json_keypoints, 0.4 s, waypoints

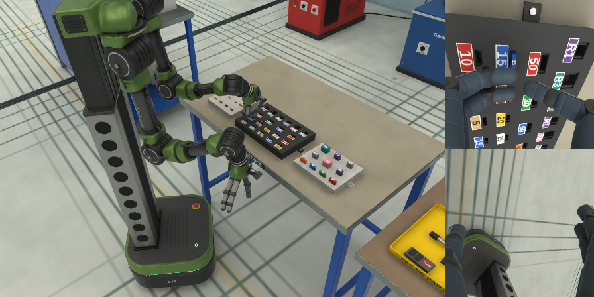R 378 -446 77, -14 -43 -89, -57 -70 43, 126, tips 0 -75 146, 12 74 147, -12 74 147. L 506 68 63, 18 12 -98, 81 55 22, 7, tips 0 12 126, 12 -11 130, -12 -11 130. Base. Camera 344 -1299 1080, 0 75 -66, 100 -6 -7
{"right": {"points": [395.7, -394.3, 184.0, 419.8, -395.3, 45.6, 337.1, -497.6, 109.0], "thumb": [0.0, -74.9, 145.6], "index": [11.5, 73.7, 146.7], "middle": [-11.5, 73.7, 146.7]}, "left": {"points": [483.7, 53.9, 179.8, 516.4, 75.4, 65.6, 494.9, 61.0, 59.8], "thumb": [0.0, 12.4, 126.1], "index": [11.5, -11.3, 129.6], "middle": [-11.5, -11.1, 130.0]}, "base": [0.0, 0.0, 0.000]}

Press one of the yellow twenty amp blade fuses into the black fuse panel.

{"right": {"points": [395.8, -393.5, 184.0, 419.9, -394.6, 45.6, 337.2, -496.9, 109.1], "index": [11.5, 73.6, 146.8], "middle": [-11.5, 73.6, 146.8]}, "left": {"points": [448.7, 168.7, 175.0, 471.2, 184.3, 57.1, 444.2, 166.2, 54.0], "thumb": [0.0, 14.8, 128.9], "index": [11.5, -14.8, 130.6], "middle": [-11.5, -14.9, 130.9]}}
